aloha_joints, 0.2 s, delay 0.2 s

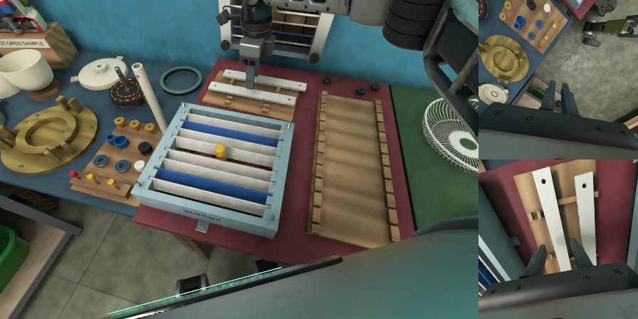R joints 90 19 -104 53 -81 79 -29, 587 -166 72, 0 0 -100, 88 -48 0, 46. L joints 112 77 -84 115 -73 112 -49, 340 349 277, 0 0 -100, -100 0 0, 13. Torso joints 363. Base. Head -13 57. Camera 108 -16 442, 52 -12 -84, -23 -97 0
[1.957, 1.348, -1.471, 2.002, -1.280, 1.962, -0.856, 0.12, 1.575, 0.336, -1.819, 0.918, -1.414, 1.376, -0.500, 0.42, 0.363, 0.000, 0.000, 0.000, -0.231, 1.002]

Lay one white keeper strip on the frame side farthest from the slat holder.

[1.957, 1.347, -1.471, 2.002, -1.280, 1.962, -0.856, 0.12, 1.549, 0.325, -1.824, 0.903, -1.422, 1.352, -0.502, 0.42, 0.363, 0.000, 0.000, 0.000, -0.230, 1.001]
